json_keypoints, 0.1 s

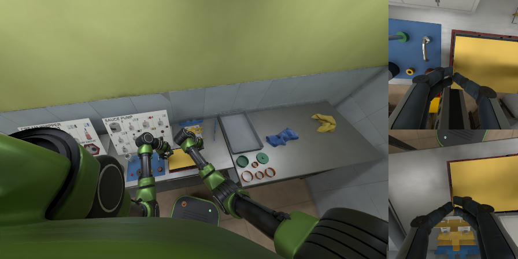R 453 80 116, 3 -3 -100, -40 92 -4, 0, tips 0 -6 144, 12 6 146, -12 6 146. L 373 267 106, -6 -7 -100, 39 -92 4, 0, tips 0 6 144, 12 -6 146, -12 -6 146. Base. Camera 101 17 940, 53 12 -84, 22 -98 0
{"right": {"points": [448.7, 83.7, 235.6, 456.6, 70.3, 116.2, 448.7, 88.7, 115.3], "thumb": [0.0, -6.2, 144.5], "index": [11.5, 6.1, 145.8], "middle": [-11.5, 6.1, 145.8]}, "left": {"points": [379.7, 274.6, 225.9, 376.8, 257.6, 106.8, 368.9, 276.0, 106.0], "thumb": [0.0, 6.1, 143.7], "index": [11.5, -6.2, 146.0], "middle": [-11.5, -6.2, 146.0]}, "base": [0.0, 0.0, 0.000]}

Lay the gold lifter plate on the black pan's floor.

{"right": {"points": [452.3, 78.1, 229.1, 459.2, 68.7, 109.2, 451.3, 87.1, 109.0], "thumb": [0.0, 18.0, 130.3], "index": [11.5, -12.2, 136.4], "middle": [-11.5, -12.2, 136.4]}, "left": {"points": [384.6, 271.4, 225.2, 380.2, 256.0, 105.9, 372.4, 274.4, 105.4], "thumb": [0.0, -15.2, 130.5], "index": [11.5, 14.6, 135.3], "middle": [-11.5, 14.7, 135.4]}, "base": [0.0, 0.1, 0.000]}
